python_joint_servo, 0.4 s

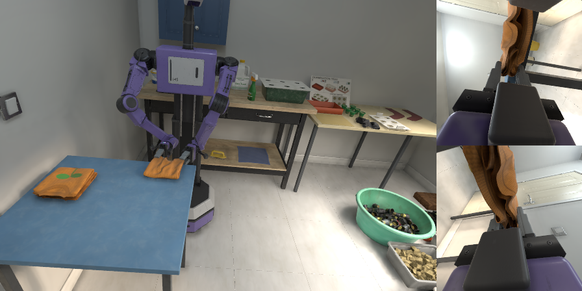R joints 50 13 46 86 -149 -147 108, 417 -112 803, 98 -18 0, 0 0 100, 33. L joints 66 -9 16 87 -150 -132 114, 417 22 802, 94 -35 0, 0 0 -100, 34. Torso joints 835. Base. Camera 1477 137 1507, -87 6 -49, 1 100 9
right.servo_j([0.880, 0.233, 0.796, 1.498, -2.606, -2.566, 1.880])
right.gripper.move(0.033)
left.servo_j([1.156, -0.159, 0.278, 1.510, -2.621, -2.297, 1.991])
left.gripper.move(0.034)
torso.move(0.835)
base.move(0.000, 0.000, 0.000)

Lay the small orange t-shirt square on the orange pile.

right.servo_j([0.875, 0.235, 0.801, 1.497, -2.610, -2.572, 1.888])
right.gripper.move(0.027)
left.servo_j([1.158, -0.158, 0.278, 1.514, -2.621, -2.299, 1.992])
left.gripper.move(0.028)
